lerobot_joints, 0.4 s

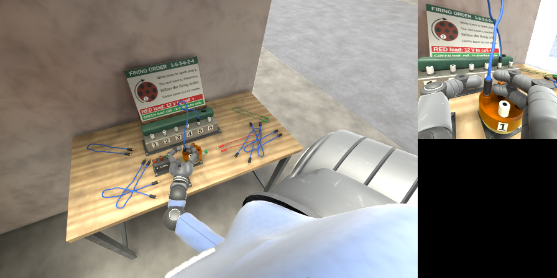R joints -14 0 -18 108 57 -1 83, 655 -316 132, 77 -63 -3, -63 -78 0, 19, tips 0 -22 159, 15 20 160, -15 20 160. Torso joints 938. Base. Head -38 50. Camera 113 -52 900, 51 -40 -77, -62 -78 0
{"j1.pos": -13.7, "j2.pos": -0.4, "j3.pos": -18.3, "j4.pos": 108.4, "j5.pos": 56.8, "j6.pos": -0.7, "j7.pos": 82.8, "grip.pos": 13, "thumb_x.pos": 0.0, "thumb_y.pos": -21.7, "thumb_z.pos": 158.9, "index_x.pos": 15.2, "index_y.pos": 19.9, "index_z.pos": 160.3, "middle_x.pos": -15.2, "middle_y.pos": 20.1, "middle_z.pos": 159.7, "t1.pos": 938.3, "forward.pos": 0.0, "left.pos": 0.0, "turn_left.pos": 0.0, "pan.pos": -38.3, "tilt.pos": 49.8}

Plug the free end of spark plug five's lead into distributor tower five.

{"j1.pos": -13.7, "j2.pos": -0.3, "j3.pos": -18.3, "j4.pos": 108.4, "j5.pos": 56.9, "j6.pos": -0.6, "j7.pos": 82.8, "grip.pos": 6, "thumb_x.pos": 0.0, "thumb_y.pos": -16.6, "thumb_z.pos": 158.5, "index_x.pos": 15.2, "index_y.pos": 13.1, "index_z.pos": 160.4, "middle_x.pos": -15.2, "middle_y.pos": 16.6, "middle_z.pos": 159.8, "t1.pos": 938.2, "forward.pos": 0.1, "left.pos": 0.0, "turn_left.pos": 0.0, "pan.pos": -38.3, "tilt.pos": 49.8}
